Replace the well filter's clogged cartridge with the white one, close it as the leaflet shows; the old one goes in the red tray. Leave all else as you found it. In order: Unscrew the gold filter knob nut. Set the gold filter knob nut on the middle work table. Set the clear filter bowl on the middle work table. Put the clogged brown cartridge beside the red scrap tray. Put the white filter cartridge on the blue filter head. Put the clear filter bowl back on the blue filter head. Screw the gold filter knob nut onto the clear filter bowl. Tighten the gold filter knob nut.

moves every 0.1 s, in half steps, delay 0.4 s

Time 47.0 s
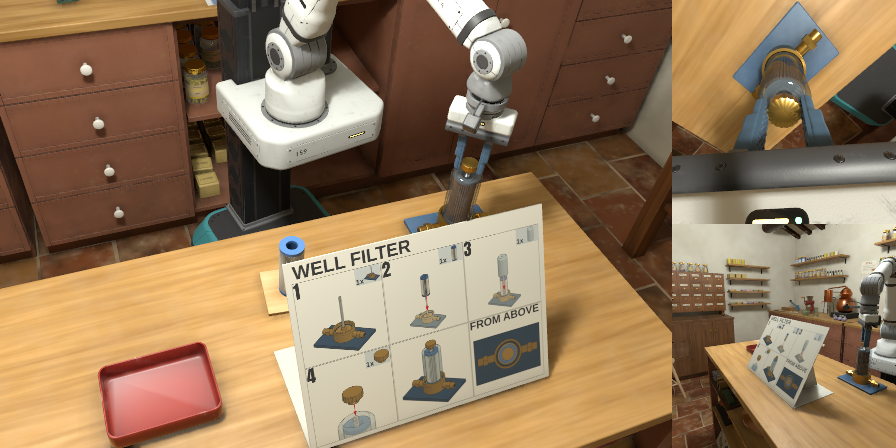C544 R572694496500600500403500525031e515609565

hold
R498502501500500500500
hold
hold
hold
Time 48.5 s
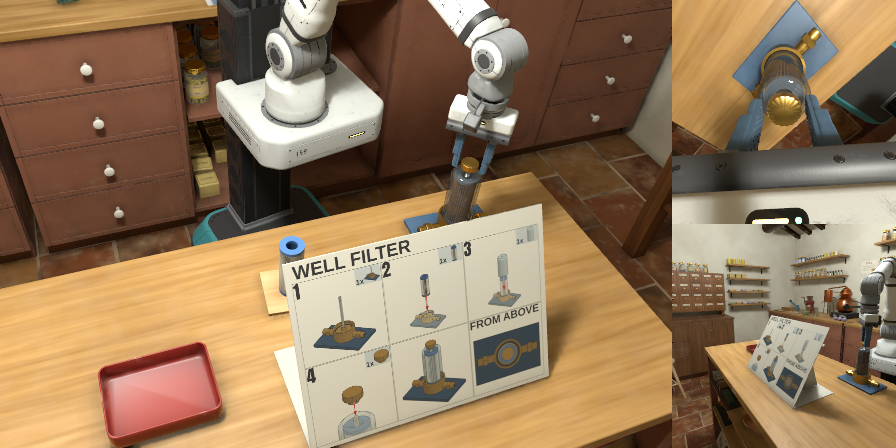C544 R572694496500600500411500546041e515609565

R500498500500616500500
R500500500500616500500
R500500500500614500500
R498498501500614500500
R500498500500616500500
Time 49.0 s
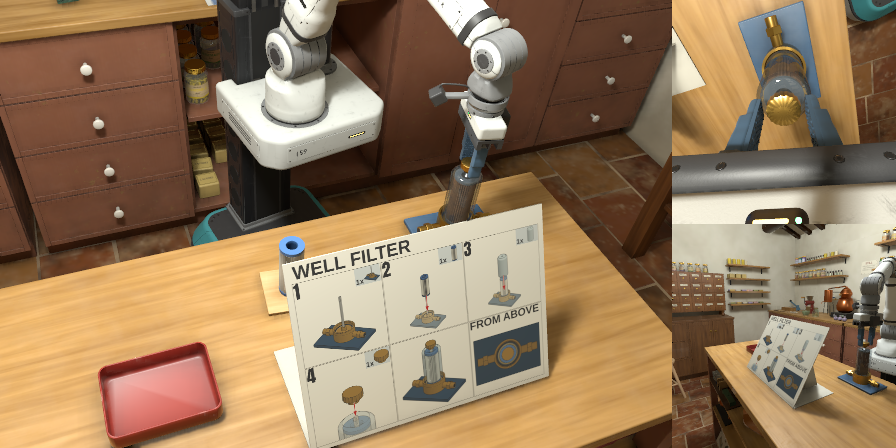C544 R572694496500600500495500600041e515608565

R500500500498616501500
R500500500498616501500
R501500502500616500500
R500500500499616498500
R500500500499616498500
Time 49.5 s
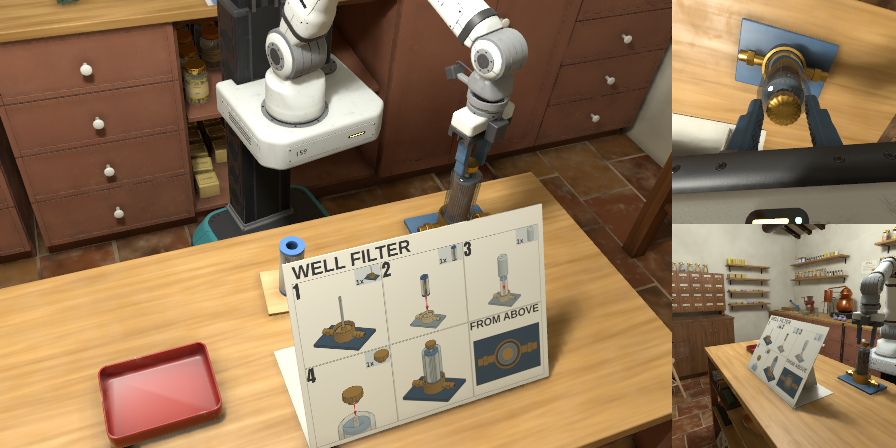C544 R572693496500600500584500554041e515609565

R498498501500616500500
R500498500500616500500
R500500500498616501500
R500500500498608501500
R500500500500568500500
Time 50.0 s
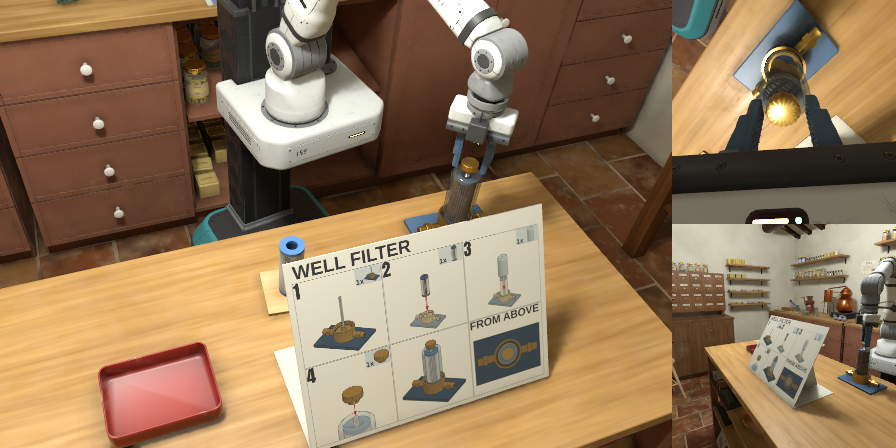C544 R572694496500600500589500454041e515609565

R500500500500526500500
hold
R501498502500500500460
hold
R500500500
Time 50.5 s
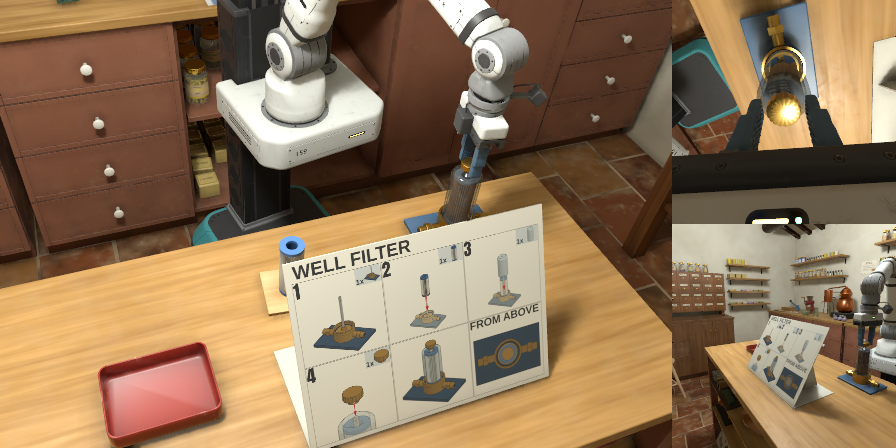C544 R572693496500600500518500402041e515609565

hold
hold
hold
hold
hold
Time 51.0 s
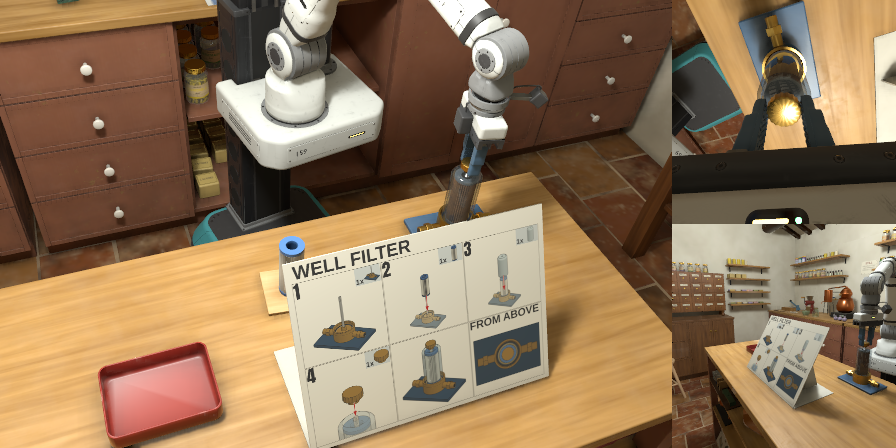C544 R572693496500600500516500401031e515609565

hold
hold
R498502501
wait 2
R498502501500454500500
R498502501500406500500
R498502501500384500500
R498502501500384500500
R500502500502384499500
R499502498502382499500
R499502498500382500500
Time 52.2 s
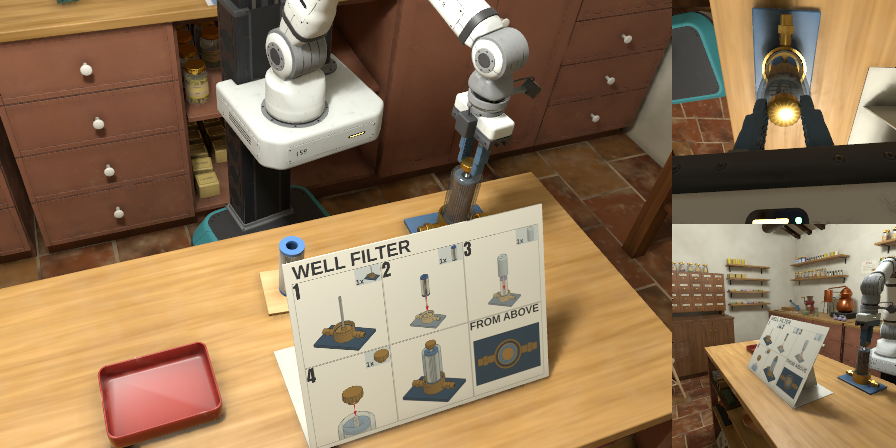C544 R572693496500600500555500416031e515609565

R499502498500384500500
R499502498501384502500
R501502497501382502500
R502502499501382502500
R502502499500384500500
